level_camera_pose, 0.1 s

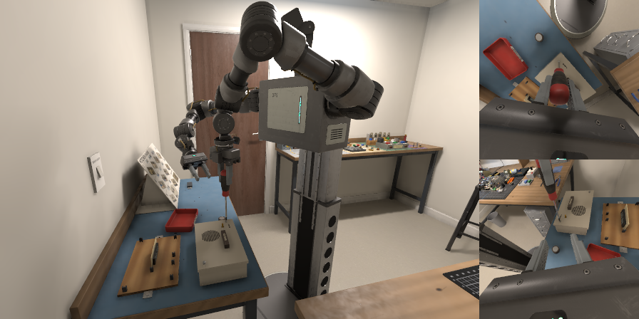R -160 317 870, 51 54 -67, -80 1 -60, 44. L -53 280 729, 1 100 1, 74 0 -68, 29. Base. Camera 518, 0 27 96, 100 0 0
R460579468551554433420501440044 L487570432501600501574500432029 B500500500

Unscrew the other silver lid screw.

L487572432501600501582500443000
